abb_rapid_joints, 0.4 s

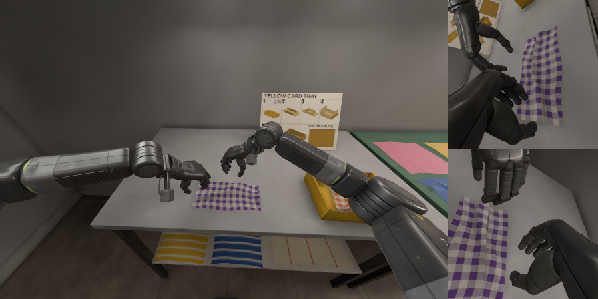R joints 76 26 -67 87 80 -67 -11, 534 -16 918, 0 0 -100, 41 91 0, 38, tips 15 21 124, 21 74 126, 4 74 125, -12 74 122, -28 77 109. L joints 98 52 -99 119 75 -48 8, 452 118 916, 14 7 -99, -48 87 0, 38, tips 15 -20 124, 21 -73 125, 4 -74 125, -13 -74 122, -27 -76 109. Torso joints 258. Base. Head 2 34. Camera 118 4 1360, 79 3 -62, 4 -100 0
T_ROB_R: MoveAbsJ [76.4,26.1,-67.4,87.0,79.5,-67.0,-10.7], vmax, fine, tool0;
T_ROB_R: g_MoveTo 38.0;
T_ROB_R: Set_thumb [15.0,20.6,124.0];
T_ROB_R: Set_index [21.0,73.6,125.6];
T_ROB_R: Set_middle [3.9,73.5,125.2];
T_ROB_R: Set_ring [-12.3,74.4,121.8];
T_ROB_R: Set_little [-27.6,76.6,109.0];
T_ROB_L: MoveAbsJ [97.6,52.2,-98.9,118.6,75.0,-47.5,8.5], vmax, fine, tool0;
T_ROB_L: g_MoveTo 38.4;
T_ROB_L: Set_thumb [15.0,-20.0,124.4];
T_ROB_L: Set_index [20.8,-73.2,125.0];
T_ROB_L: Set_middle [3.9,-73.6,125.2];
T_ROB_L: Set_ring [-12.8,-74.3,121.7];
T_ROB_L: Set_little [-27.5,-76.1,109.4];
Set_torso [257.8];
Set_base [0.0,0.0,0.0];
Set_head [2.1,34.1];

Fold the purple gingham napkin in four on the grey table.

T_ROB_R: MoveAbsJ [76.9,18.0,-66.8,76.3,86.8,-69.4,-28.9], vmax, fine, tool0;
T_ROB_R: g_MoveTo 38.5;
T_ROB_R: Set_thumb [14.3,20.1,124.1];
T_ROB_R: Set_index [20.9,73.4,125.5];
T_ROB_R: Set_middle [4.0,73.5,125.1];
T_ROB_R: Set_ring [-12.4,74.7,121.8];
T_ROB_R: Set_little [-27.6,76.9,109.0];
T_ROB_L: MoveAbsJ [96.3,51.9,-98.4,115.9,85.9,-45.1,-13.0], vmax, fine, tool0;
T_ROB_L: Set_thumb [15.5,-20.2,123.9];
T_ROB_L: Set_index [20.8,-73.4,125.0];
T_ROB_L: Set_middle [3.9,-73.9,125.1];
T_ROB_L: Set_ring [-12.9,-74.6,121.7];
T_ROB_L: Set_little [-27.6,-75.6,109.4];
Set_base [0.0,-0.1,0.0];
Set_head [1.9,34.1];
